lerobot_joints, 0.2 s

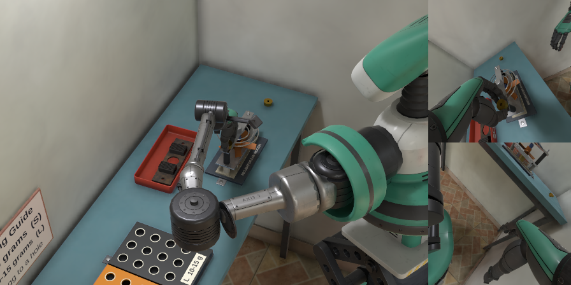R joints -41 43 3 136 43 -45 -24, 262 -200 693, 0 0 -100, 70 71 0, 96, tips 15 -12 123, 21 106 124, 4 106 125, -12 107 122, -28 104 102. L joints 97 82 -91 127 91 -51 -6, 435 206 918, 0 1 -100, -64 76 1, 18, tips 15 -29 124, 24 -63 125, 6 -62 125, -10 -40 60, -21 -40 54. Torso joints 216. Base. Camera -554 938 2123, 59 -41 -70, -57 -82 0
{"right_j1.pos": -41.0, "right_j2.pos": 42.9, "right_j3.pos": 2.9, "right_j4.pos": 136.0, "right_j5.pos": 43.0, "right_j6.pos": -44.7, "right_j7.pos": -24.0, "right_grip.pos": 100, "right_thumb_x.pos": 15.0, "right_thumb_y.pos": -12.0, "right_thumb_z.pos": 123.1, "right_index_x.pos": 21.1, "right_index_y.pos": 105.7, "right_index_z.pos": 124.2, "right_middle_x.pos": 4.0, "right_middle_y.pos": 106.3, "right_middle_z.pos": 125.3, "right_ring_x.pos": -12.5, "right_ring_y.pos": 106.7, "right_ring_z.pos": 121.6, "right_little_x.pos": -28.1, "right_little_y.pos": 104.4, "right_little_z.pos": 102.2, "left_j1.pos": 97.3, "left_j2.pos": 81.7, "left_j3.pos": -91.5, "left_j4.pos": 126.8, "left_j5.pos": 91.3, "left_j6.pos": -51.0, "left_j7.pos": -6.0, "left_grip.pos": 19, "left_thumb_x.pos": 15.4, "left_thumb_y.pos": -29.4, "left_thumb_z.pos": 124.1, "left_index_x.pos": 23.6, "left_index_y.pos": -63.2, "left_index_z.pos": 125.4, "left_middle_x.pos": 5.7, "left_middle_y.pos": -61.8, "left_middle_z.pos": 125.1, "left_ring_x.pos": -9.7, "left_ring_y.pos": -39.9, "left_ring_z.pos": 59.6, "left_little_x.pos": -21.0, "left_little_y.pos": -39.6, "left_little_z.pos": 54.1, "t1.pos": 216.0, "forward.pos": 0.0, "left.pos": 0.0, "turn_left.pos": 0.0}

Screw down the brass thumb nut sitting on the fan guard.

{"right_j1.pos": -40.8, "right_j2.pos": 42.9, "right_j3.pos": 2.7, "right_j4.pos": 135.8, "right_j5.pos": 43.0, "right_j6.pos": -44.7, "right_j7.pos": -24.1, "right_grip.pos": 100, "right_thumb_x.pos": 14.9, "right_thumb_y.pos": -12.0, "right_thumb_z.pos": 123.1, "right_index_x.pos": 21.1, "right_index_y.pos": 105.6, "right_index_z.pos": 124.2, "right_middle_x.pos": 3.9, "right_middle_y.pos": 106.3, "right_middle_z.pos": 125.3, "right_ring_x.pos": -12.6, "right_ring_y.pos": 106.7, "right_ring_z.pos": 121.6, "right_little_x.pos": -28.2, "right_little_y.pos": 104.3, "right_little_z.pos": 102.2, "left_j1.pos": 95.8, "left_j2.pos": 76.8, "left_j3.pos": -89.8, "left_j4.pos": 116.9, "left_j5.pos": 110.9, "left_j6.pos": -58.0, "left_j7.pos": -40.8, "left_grip.pos": 3, "left_thumb_x.pos": 15.4, "left_thumb_y.pos": -46.4, "left_thumb_z.pos": 119.1, "left_index_x.pos": 22.0, "left_index_y.pos": -52.8, "left_index_z.pos": 122.3, "left_middle_x.pos": 5.4, "left_middle_y.pos": -54.7, "left_middle_z.pos": 121.7, "left_ring_x.pos": -9.8, "left_ring_y.pos": -40.0, "left_ring_z.pos": 58.2, "left_little_x.pos": -21.0, "left_little_y.pos": -40.6, "left_little_z.pos": 52.1, "t1.pos": 217.0, "forward.pos": 0.0, "left.pos": 0.0, "turn_left.pos": 0.0}
